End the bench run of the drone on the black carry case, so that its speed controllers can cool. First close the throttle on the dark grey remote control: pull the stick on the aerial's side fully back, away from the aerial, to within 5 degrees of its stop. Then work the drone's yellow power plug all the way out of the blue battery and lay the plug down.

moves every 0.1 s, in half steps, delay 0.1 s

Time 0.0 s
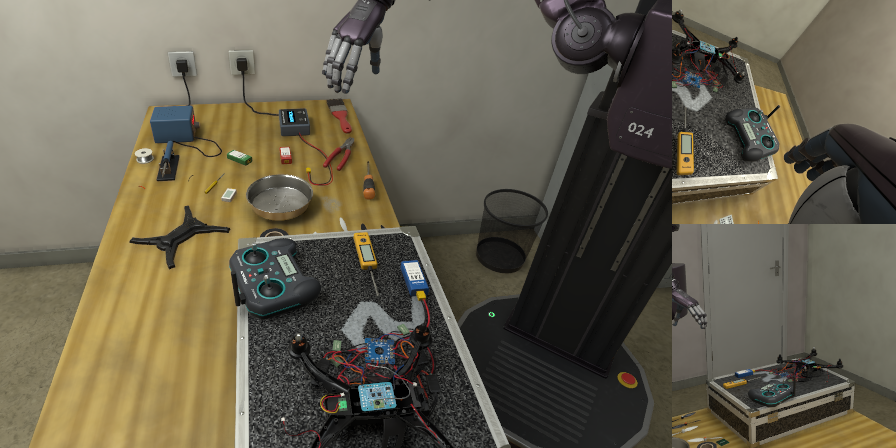C539 R510581446500600500443500418080t513490603i518589604m503590605r489590602l476588586e571516505

R502500498
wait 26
R502502498
R502512498e498514500
R502526498e498530500
R502542498e498544500
R500554498e496548501
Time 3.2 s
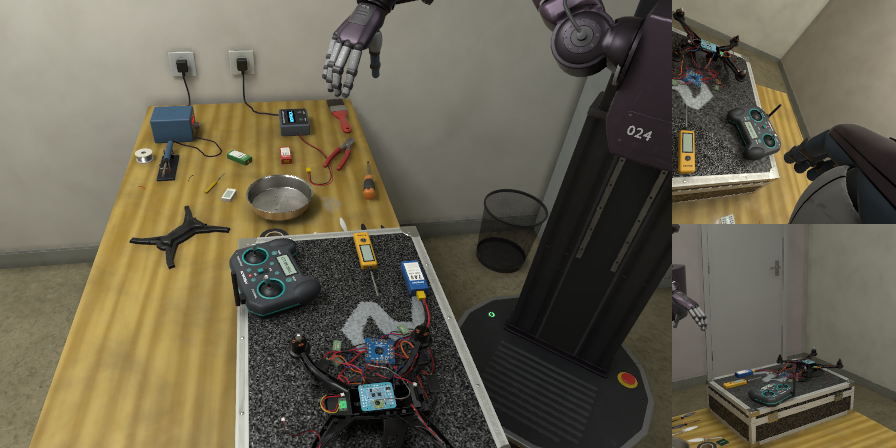C539 R510584446500600500443500418080t513490603i518589604m503590605r489590602l476588586e571519505

R502556500e496548501
R502548498e498546500
R502544498e498546500
R502540498e500546500
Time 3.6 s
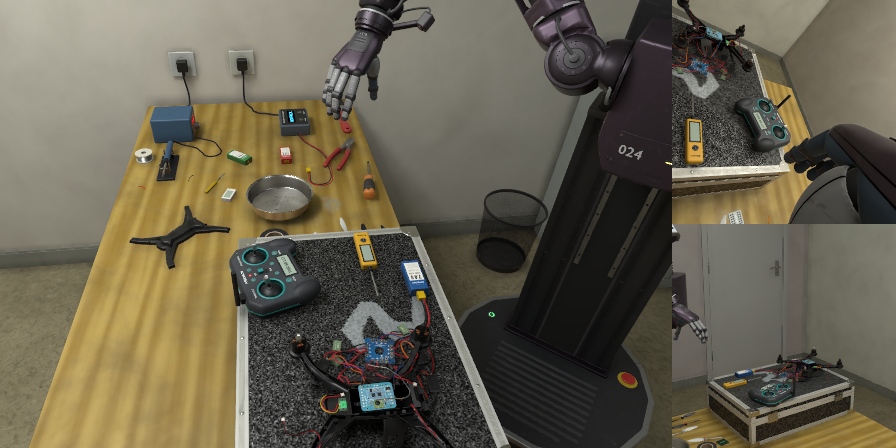C539 R510594446500600500443500418080t513490603i518589604m503590605r489590602l476588586e571528505

R502544500e498548502
R502542500e498546502
R502538498e500544502
R502524498e502538502
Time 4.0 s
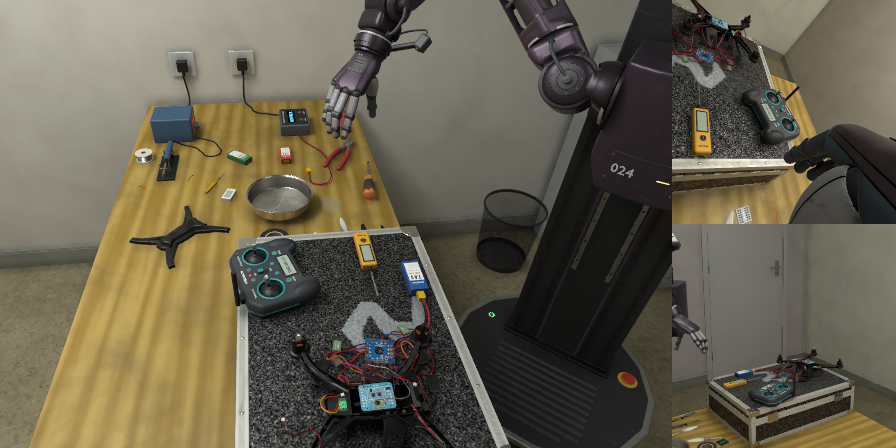C539 R510603447500600500443500418080t513490603i518589604m503590605r489590602l476588586e571537505

hold
hold
hold
hold
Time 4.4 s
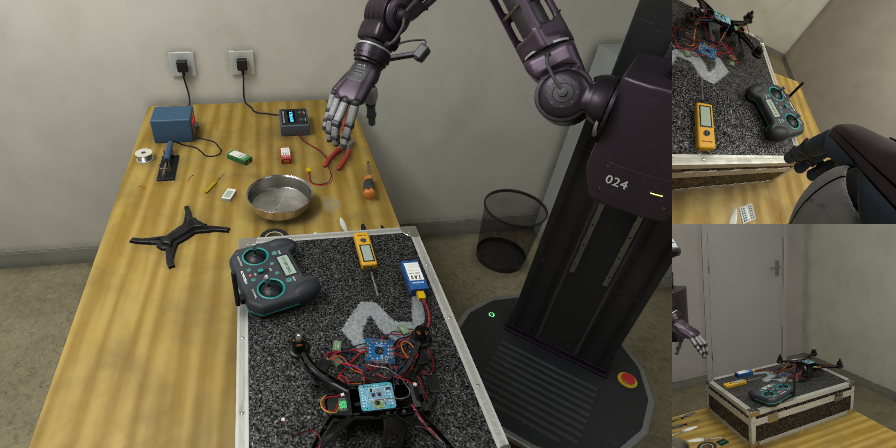C539 R510606446500600500443500418080t513490603i518589604m503590605r489590602l476588586e572541505

hold
hold
hold
hold
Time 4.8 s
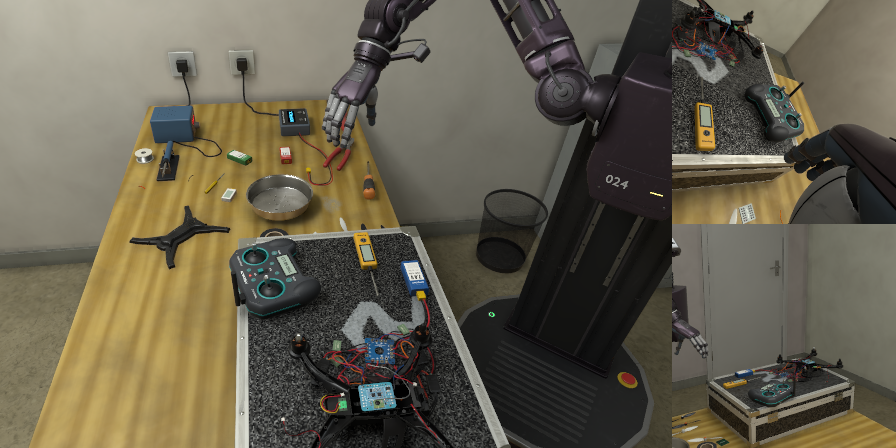C539 R510606446500600500443500418080t513490603i518589604m503590605r489590602l476588586e571541505

hold
hold
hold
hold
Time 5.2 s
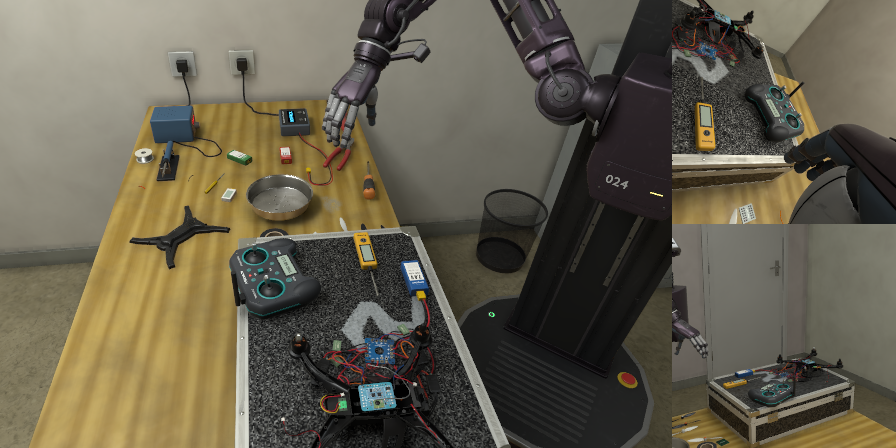C539 R510606446500600500443500418080t513490603i518589604m503590605r489590602l476588586e571541505

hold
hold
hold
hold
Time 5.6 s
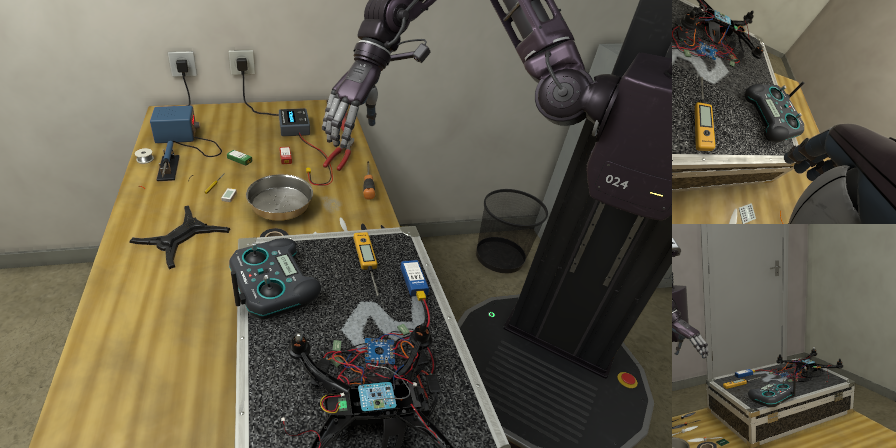C539 R510606446500600500443500418080t513490603i518589604m503590605r489590602l476588586e571541505

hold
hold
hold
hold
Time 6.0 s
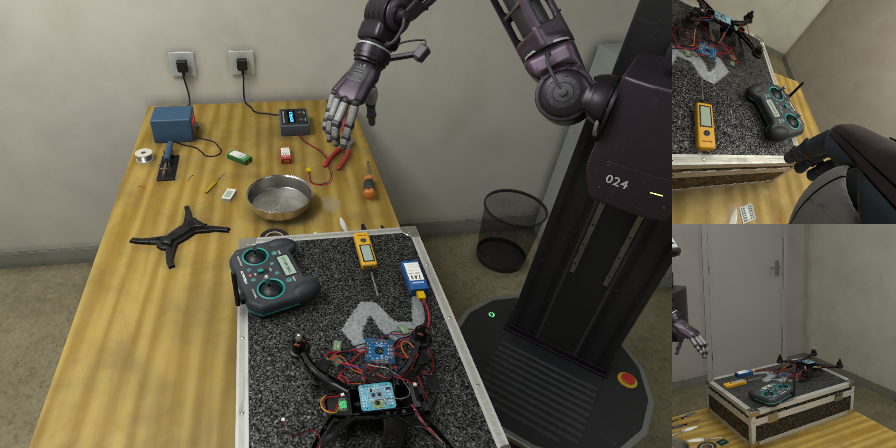C539 R510606446500600500443500418080t513490603i518589604m503590605r489590602l476588586e571541505

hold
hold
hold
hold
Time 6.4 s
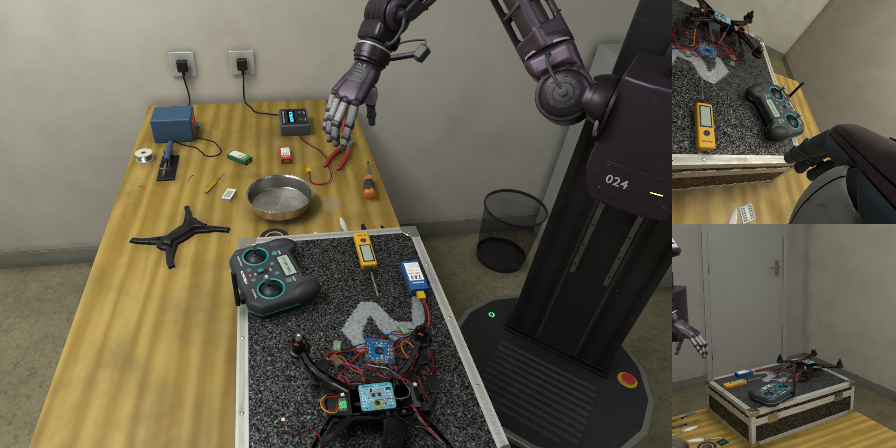C539 R510606446500600500443500418080t513490603i518589604m503590605r489590602l476588586e571541505

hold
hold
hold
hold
